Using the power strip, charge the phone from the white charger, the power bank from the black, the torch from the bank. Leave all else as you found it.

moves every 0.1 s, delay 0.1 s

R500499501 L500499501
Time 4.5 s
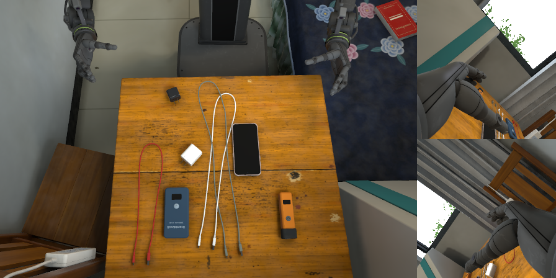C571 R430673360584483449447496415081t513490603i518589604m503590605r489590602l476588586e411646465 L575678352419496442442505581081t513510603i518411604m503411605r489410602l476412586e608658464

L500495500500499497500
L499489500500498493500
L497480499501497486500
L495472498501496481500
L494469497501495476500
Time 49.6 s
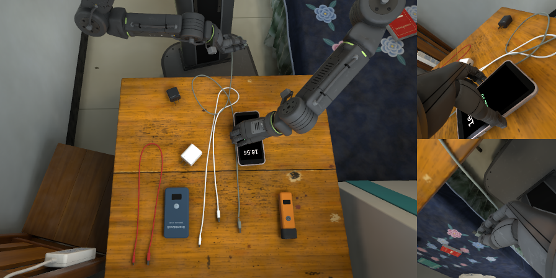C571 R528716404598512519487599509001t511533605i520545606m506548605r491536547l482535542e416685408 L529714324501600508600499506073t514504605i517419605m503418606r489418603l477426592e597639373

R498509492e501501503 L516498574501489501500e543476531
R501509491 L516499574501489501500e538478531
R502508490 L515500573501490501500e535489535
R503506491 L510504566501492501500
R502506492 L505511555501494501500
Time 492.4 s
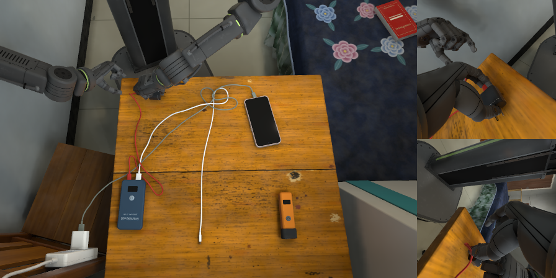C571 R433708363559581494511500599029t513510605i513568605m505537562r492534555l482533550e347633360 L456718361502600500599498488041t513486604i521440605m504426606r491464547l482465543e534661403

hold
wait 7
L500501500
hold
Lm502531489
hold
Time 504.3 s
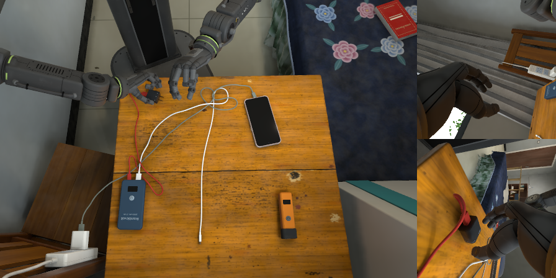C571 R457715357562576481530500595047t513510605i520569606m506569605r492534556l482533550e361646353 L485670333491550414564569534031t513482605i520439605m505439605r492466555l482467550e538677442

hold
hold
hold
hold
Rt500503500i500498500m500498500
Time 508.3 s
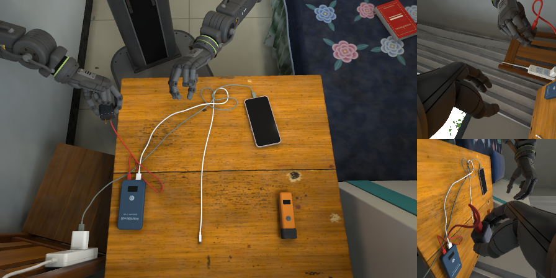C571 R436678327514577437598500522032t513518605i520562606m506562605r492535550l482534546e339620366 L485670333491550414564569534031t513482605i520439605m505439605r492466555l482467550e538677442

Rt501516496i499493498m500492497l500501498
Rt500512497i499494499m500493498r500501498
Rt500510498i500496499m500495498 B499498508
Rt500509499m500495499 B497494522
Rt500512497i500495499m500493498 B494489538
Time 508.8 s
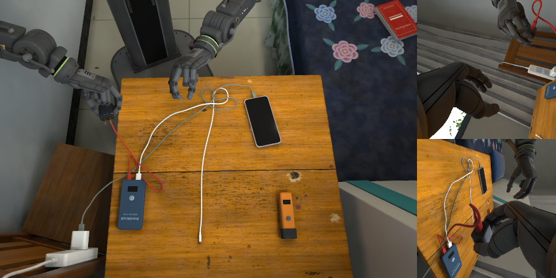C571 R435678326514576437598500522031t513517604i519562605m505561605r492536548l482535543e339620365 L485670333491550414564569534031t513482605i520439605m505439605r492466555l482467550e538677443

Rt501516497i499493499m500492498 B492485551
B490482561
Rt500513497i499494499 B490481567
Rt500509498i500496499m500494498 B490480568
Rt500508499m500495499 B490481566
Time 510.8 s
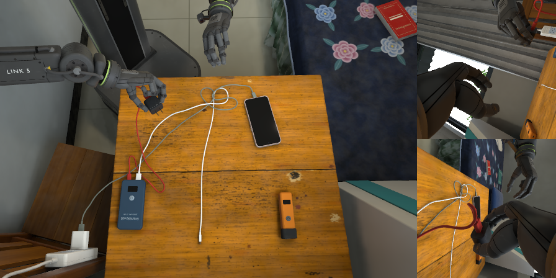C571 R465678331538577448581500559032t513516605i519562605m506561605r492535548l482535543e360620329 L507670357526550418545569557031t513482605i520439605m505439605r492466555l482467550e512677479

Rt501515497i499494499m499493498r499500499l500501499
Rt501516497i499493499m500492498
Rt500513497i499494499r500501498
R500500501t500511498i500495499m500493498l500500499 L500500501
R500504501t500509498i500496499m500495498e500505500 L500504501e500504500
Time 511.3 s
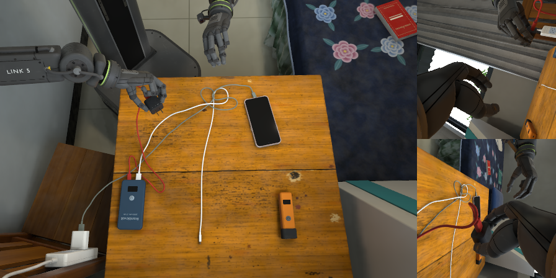C571 R465678331538577448581500559031t513518605i519562605m506561605r491535548l482535544e360620329 L507670357526550418545569557031t513482605i520439605m505439605r492466555l482467550e512677479

R500511501t500508499i500497500m499495499e500512500 L500511501e500512500
R500520501t500507499r500499501l501500501e500520500 L500520501e500520500
R500528502t500509499e501527500 L500528501e500525500
R500531502t500508498e501530500 L500532501e500527501
R500530501t500507499m500496499e501529500 L500531501e500527501
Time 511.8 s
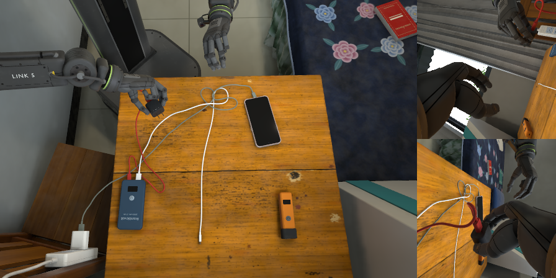C571 R465683331538577448581500559032t513517605i520562606m505561605r492535548l482535543e361626329 L507676357526550418545569557031t513482605i520439605m505439605r492466555l482467550e512682479

R500528501t500506499i500498499r500500501l500499501e500528500 L499528501e500527500
R499526501r500500502e500527500 L499526501e500527500
R499526501t500506499l500499502e500527500 L500526501e500527500
R500526501t500509499i500497500m500495499l500500501e500527500 L500525501e501527500
R500526501t500511498i499495499m500494498r500500499e501527500 L500526501e501527500
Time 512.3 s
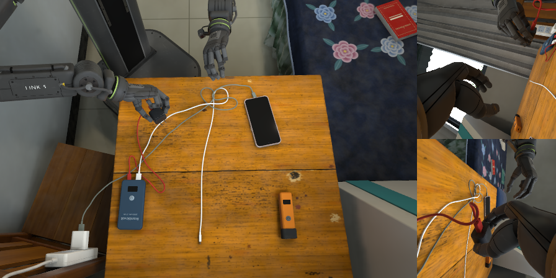C571 R464695331538577448581500559032t513517605i520562605m505562605r492535550l482534545e361637329 L507688357526550418545569556031t513482605i520439605m505439605r492466555l482467550e511693479

R500525501t500512498m500493498l500501498e500527500 L500525501e501527500
R500521502t500510498m500494498r500500498e499525500 L500521501e501527499
R500513502i500496499e499518500 L500513502e501520499
Ri500497500r499501499
Ri500496500
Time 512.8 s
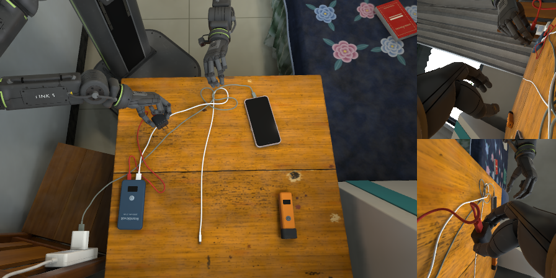C571 R465705331538577448581500559032t513517605i519562605m506561605r492535548l482535544e360647329 L507697357526550418545569557031t513482605i520439605m505439605r492466555l482467550e512703479

Rt500511498r500501499
hold
Rt500509498
Rt500508499i500497499m500496499
Rt500507499r500499501
Rl500500501e499503501
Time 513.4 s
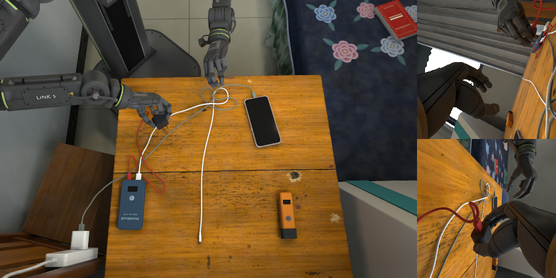C571 R465705331538577448581500559032t513517605i520562606m506561605r492536547l482535543e360648329 L507697357526550418545569557031t513482605i520439605m505439605r492466555l482467550e512704479

Rt500509499m500495499e497508503
Rt500511498i499496500m500494499e495513505
Rl501500499e496513505
Rt500509498r500501499e494517507
Rt500507499i500497500m500495499e495519508
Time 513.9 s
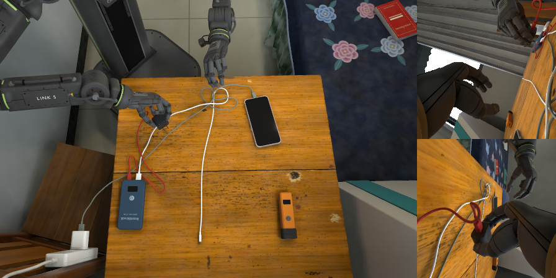C571 R465705332538577448581500559032t513517605i520562605m506562606r492535548l482535544e359651330 L507697357526550418545569557031t513482605i520439605m505439605r492466555l482467550e512704479

Rt500505499i500498500m500496499r500500501l500500501e494524511
Re494529514
Ri500498499r500499502l500499502e494536518
Rt500504499m499497499r500499502e495545524
Rt500505500l500499502e498553530
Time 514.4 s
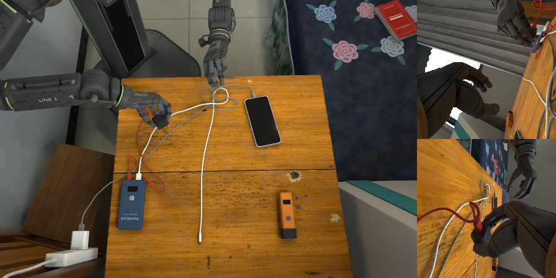C571 R465705332538577448580500560033t513516605i520562606m506562606r492536549l482535544e357660334 L507697357526550418545569556031t513482605i520439605m505439605r492466555l482467550e512704479

R499499500t500508499m499496499e502560536
Rt500513498i500496500m500494498l501500500e507558538
Rt501514497i499495499m500493498r500501498l500501498
Ri499494499e505523516
Rt500509498i500496499m500495498
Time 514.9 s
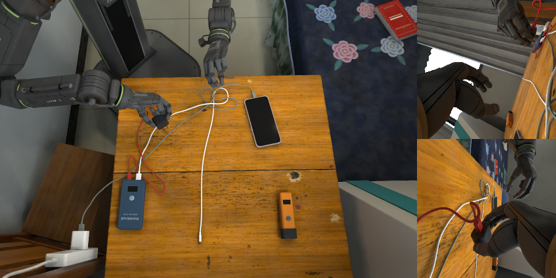C571 R465705331538577448580500559032t513517605i520562605m505561606r492535550l482534545e358681347 L507697357526550418545569556031t513482605i520439605m505439605r492466555l482467550e512704479

Rt500507499i500497500
Rt499506499i500498500m500496499
Rt500507499
R498499500t500508499i500497500
R491498495500502500500
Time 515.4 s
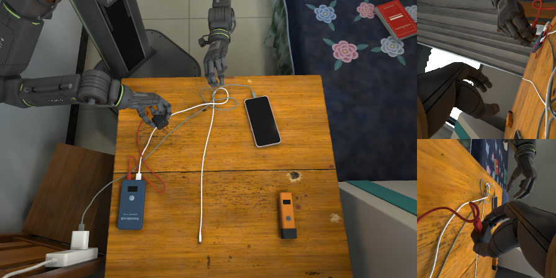C571 R465705331538577448581500559032t513517605i520562606m506561605r492536549l482534544e359684348 L507697357526550418545569557031t513482605i520439605m505439605r492466555l482467550e512704479

R481496488501505500500t500507499
R469494480502508500500t500505499i499498499m500496499r500499501l501500501
R459492473503510499500e468480519
R451490468503512499500r500499502e467483527
R446489464503513499500t500508499i500497500m500495499l500499501e470489533
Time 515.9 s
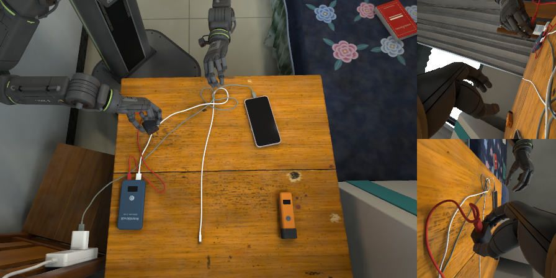C571 R456704326535578447584499554033t513517605i519562605m506562606r492535549l482534545e351678351 L507697357526550418545569556031t513482605i520439605m505439605r492466555l482467550e512704479

R444490461503514500500t500513498i500495500m500493498r499500500e475494533
R444493458503514500500t501519496i500492499m499490497r499501498l500500499
R447498455503514500500t500516496m499491497
R450505451503514500500t500511498i499495499m499493498r500501498l500501498
R454512449503514500500t500508498i499496499m500495498r500501498
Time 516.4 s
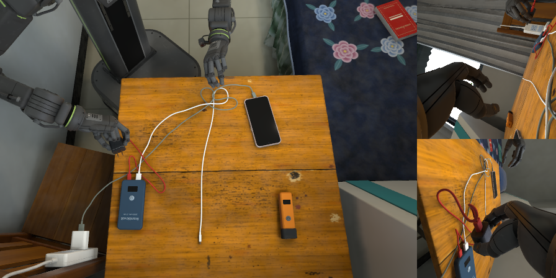C571 R437701312527580446592495539031t513518605i520562606m506561605r491535549l482534545e342676363 L507697357526550418545569556031t513482605i520439605m505439605r492466555l482467550e512705479

R457517447503514500500t500507499i500497500m500496499r500501499
R460520446503514500500t500505499i500498500r500500501l500500501
R462520446502513500500t500507499
R466520450502512500500t500506499i500498499r500499502
R471520454502510500500m500497499l501499501
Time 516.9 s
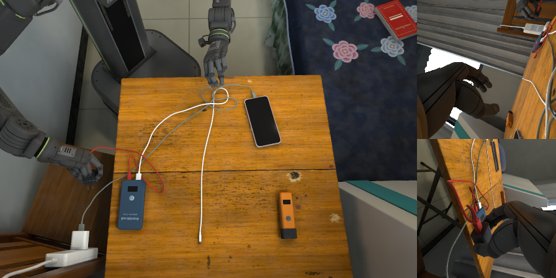C571 R417707289517582446598493520032t513517605i519562606m505561605r491536549l481535544e342677363 L507697357526550418545569557031t513482605i520439605m505439605r492466555l482467550e512705479

R477521460501508500500t500505499l501499501
R483522464501506500500t500509499i500497500m500495499r500500501
R488520470t500514497i499494499m500493498r500500499
R492517475t501519495i499491498m500490497r500501498l500501499e511500484
R495511484t500516496i499492498m500491497l500501498
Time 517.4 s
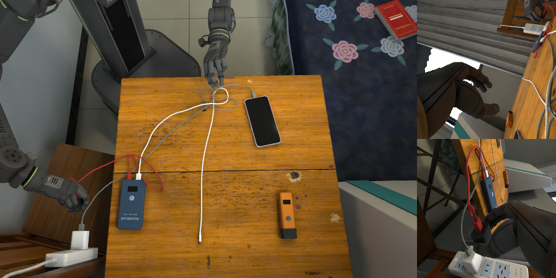C571 R408716272512584447599492509032t513517605i520562605m506562605r492535550l482534546e347678357 L507697357526550418545569557031t513482605i520439605m505439605r492466555l482467550e512705479

Rt500514497i500494499m499492498r500501498
R499502498500501500500t500510498i500496499m499494498l500501498
Rt500508499i500497500l500500499
Rm500495499
Rm500494499
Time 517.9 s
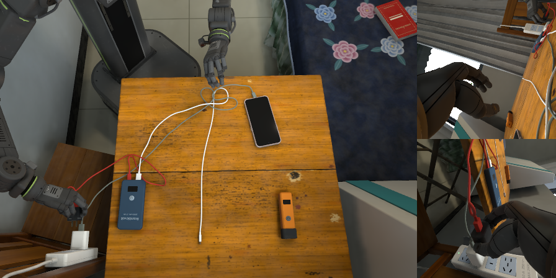C571 R406719268511584446599492508032t513517605i520562605m505561605r492536547l482535543e348678354 L507697357526550418545569557031t513482605i520439605m505439605r492466555l482467550e512704479

hold
R500499500t500507499m500496499r500500501l501500501
R501499495t500505499i500498500
R502499488500501501500r500499502l501499502
R503500481m500497499r500499502
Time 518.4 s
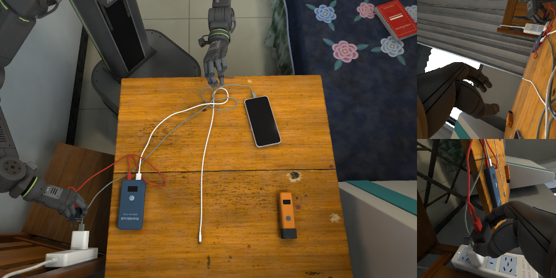C571 R406719267511584446599492508032t513517605i520562606m506561606r492536548l482535544e349678354 L507697357526550418545569557031t513482605i520439605m505439605r492466555l482467550e512704479

R503500476l500499502
R503500474501501500500t499506499r500500501l500500501
R502500475501502500500t499507499m500496499
R502499479t500508499i499497499m500495499
R502499485t500509498i499496499r500500499l500501499
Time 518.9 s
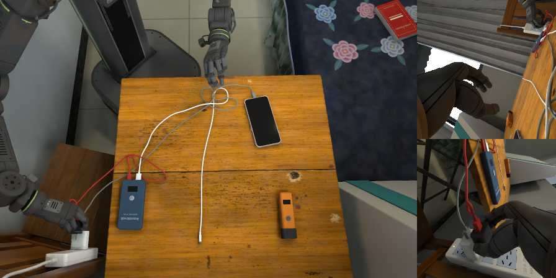C571 R408720258510585447600493507033t513517605i520562606m506562605r492535550l482534546e354677346 L507697357526550418545569557031t513482605i520439605m505439605r492466555l482467550e512704479

R501499491i500497499
Rt500507499
Rt500509498i500496499m500494498
Rt500511498i499495499m499493498r500501499l500500499
R500498501t500513498r500501498
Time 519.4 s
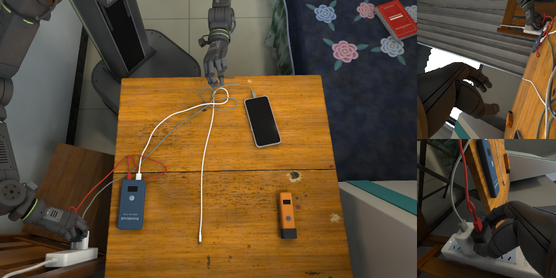C571 R408720254509585448600493505032t513517604i520562605m506561606r492535550l482535545e357676343 L507697357526550418545569557031t513482605i520439605m505439605r492466555l482467550e512704479

Rl500500498
Ri500494499
Rt500512498i500495500m500493498
Rt500510498i500496500m500494498r499500499l500501500
Rt500508498m500495498
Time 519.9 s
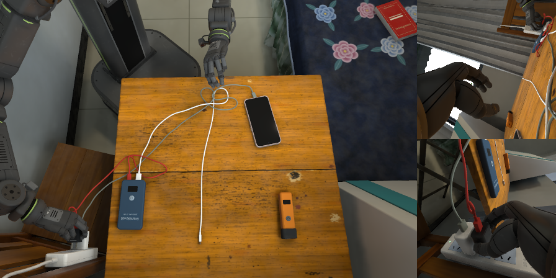C571 R408720254509585447600493505032t513517605i519562605m505561605r492536548l482535543e357676343 L507697357526550418545569557031t513482605i520439605m505439605r492466555l482467550e512704479

Rt500506499i500497500m500496499l500500501
Rt500505499i500498499r500500501l501499501
Rt500507499r500499502l501499502
Ri500497499
Rt500510498i500496499m500494498
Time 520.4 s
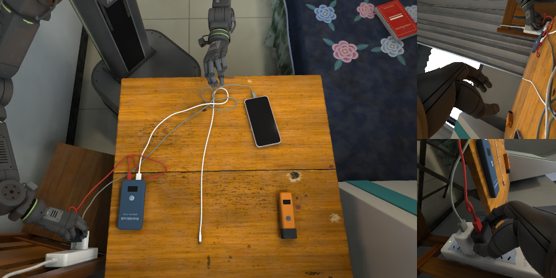C571 R408720254509585447600493505032t513516605i520562605m505561605r491536548l482535544e357676343 L507697357526550418545569557031t513482605i520439605m505439605r492466555l482467550e512704479

Rt500514497i499494499m500493498r500501499l500500499
Rm500492498
R500499500t500515497i499494499r500501498l500501499
R500499498l500501499
R500499497
R500499496
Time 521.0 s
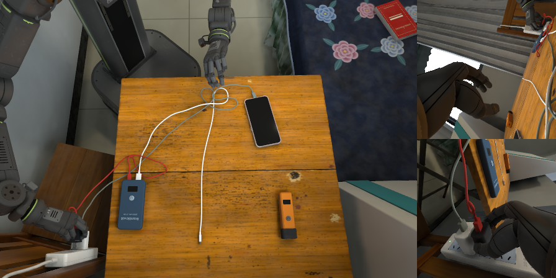C571 R408720254509585447600493505031t513517604i519562605m506561605r491536547l481535543e358676342 L507697357526550418545569557031t513482605i520439605m505439605r492466555l482467550e512704479

R500499496t500512498i500495500m500493498
R500499495t500511498
R500499496
R500498496t500509498i500496499m499495498
R500498497t499507499i500497499m499496499
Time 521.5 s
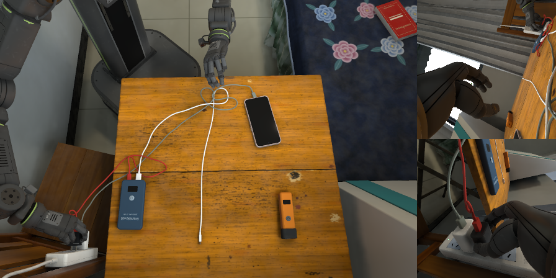C571 R408720251509585448600493505032t513517605i520562606m506561605r491536547l481535543e360676341 L507697357526550418545569557031t513482605i520439605m505439605r492466555l482467550e512704479

Rt499506499i500498499r500499501l501499501
R500499499t499509499i499497500m500495499r500499502l501499502
Rt499514497i499494499m500493498r500500501l501500501
Rt499518496i499491499m500491497
Rt498516496i499492498r500501499l500501499
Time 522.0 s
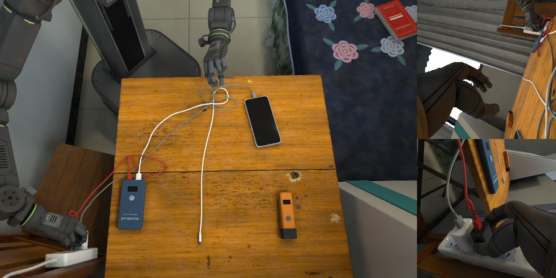C571 R408720251509585448600493505032t514517605i520562606m506561605r491535549l482534544e360676340 L507697357526550418545569556031t513482605i520439605m505439605r492466555l482467550e512704479

Rt498514497i499493499
Rt498518495i499491498m499490497
R500499499t500532488i499484496m499484494l500499500
R499499498t503544477i498476492m498477489
R499499496t503544477
R499499495t503542478r500500499
R499499493t502539481i498478493m500478491l500501499
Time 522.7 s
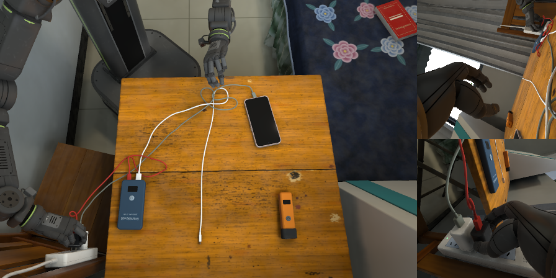C571 R408720250509585448600493506029t515519604i520562605m504561605r491536548l481534544e361676340 L507697357526550418545569556031t513482605i520439605m505439605r492466555l482467550e512704479

R498499492t500533486i498481495m501482493
R498499492t498525492i498486497m500486496
R498499492t497519495i498490498m499489497
R498499492t496514497i499492499m499492498
R499499493t496511497i499494499m500493498
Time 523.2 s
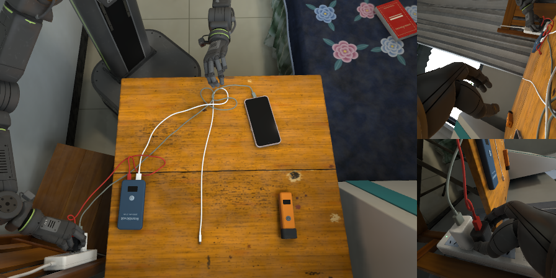C571 R407720248509585448600493506031t514518605i520562605m506561605r492536547l481535543e363676338 L507697357526550418545569556031t513482605i520439605m505439605r492466555l482467550e512704479

R499499494t496510498i500495500m500494499
R499499496t497516496i499492498m499491497
R499499497t499526492i499487497m499486496r500500501l501499501
Rt501536485i498482495m498481493
Rt502539483i498481494m498480492l501500500
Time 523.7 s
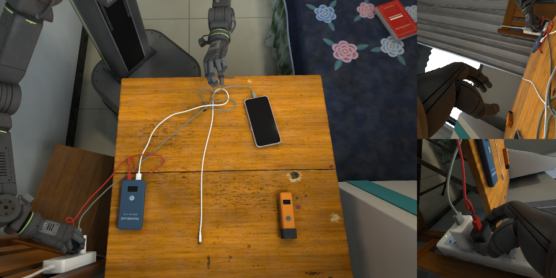C571 R407720246509585448600493506030t514518604i520561605m507561605r492536548l482535543e365676337 L507697357526550418545569556031t513482605i520439605m505439605r492466555l482467550e512704479

Rr500500499
Rt501536484
Rt500533487i498483496m499483494
R500499498t499525492i498487497m499487496
R499499497t498520494i498490498m499489497
R499499495t497516496i499492498m499491497
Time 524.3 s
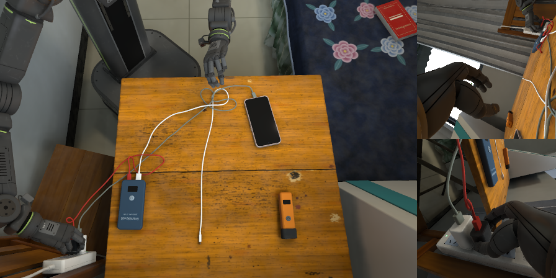C571 R407720246509585448600493506030t514519604i520561605m507561605r492536547l482535543e365676337 L507697357526550418545569556031t513482605i520439605m505439605r492466555l482467550e512704479

R499499494t497512497i499494499m499493498
R499499493m499492498
R499499493t498521494i499490498m499488496
R498499493t500532488i498484496m499483494r500500501
R498498493t502541481i497478493m498478491
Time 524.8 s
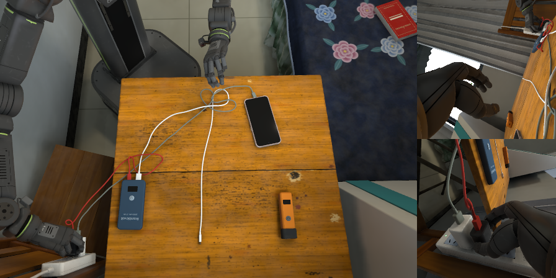C571 R407720244509585448600493506031t514518604i520562605m507561605r492536547l482535543e367675335 L507697357526550418545569556031t513482605i520439605m505439605r492466555l482467550e512704479

R498499493t502542479i497477493m498477490r499500500
R498499493r500500499
Rt503540481i498478493m497478492
Rt502535484i498480494m496481493
Rt500528490i498484496m496484495
